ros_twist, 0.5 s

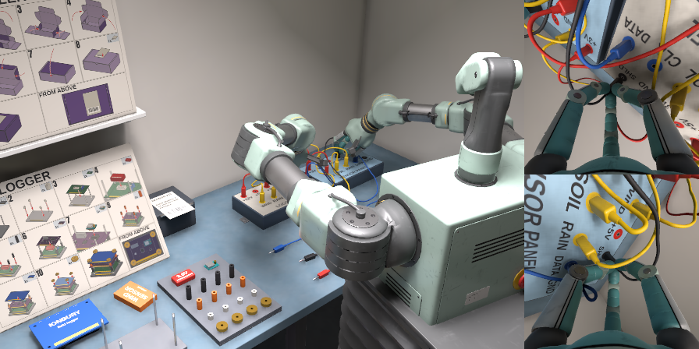R 769 -241 78, 62 17 -77, 75 16 64, 3, tips 0 -2 144, 8 9 148, -9 10 148. L 728 -36 87, 60 -25 -76, -73 22 -65, 5, tips 0 9 147, 10 -6 148, -9 -7 148. Base. Camera -603 701 910, 78 -38 -49, -44 -90 0

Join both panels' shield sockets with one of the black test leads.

right_twist: {linear: {x: -0.002, y: 0.000, z: 0.001}, angular: {x: 0.00, y: 0.00, z: 0.00}}
right_gripper: {position: 0.000}
right_thumb: {thumb_x: 0.000, thumb_y: 0.000, thumb_z: 0.000}
right_index: {index_x: 0.000, index_y: 0.000, index_z: 0.000}
right_middle: {middle_x: 0.000, middle_y: 0.000, middle_z: 0.000}
left_twist: {linear: {x: -0.010, y: 0.003, z: -0.041}, angular: {x: 0.00, y: 0.00, z: 0.00}}
left_gripper: {position: 0.000}
left_thumb: {thumb_x: 0.000, thumb_y: -0.007, thumb_z: -0.003}
left_index: {index_x: -0.009, index_y: 0.006, index_z: -0.005}
left_middle: {middle_x: 0.009, middle_y: 0.006, middle_z: -0.005}
cmd_vel: {linear: {x: 0.000, y: 0.000}, angular: {z: 0.000}}
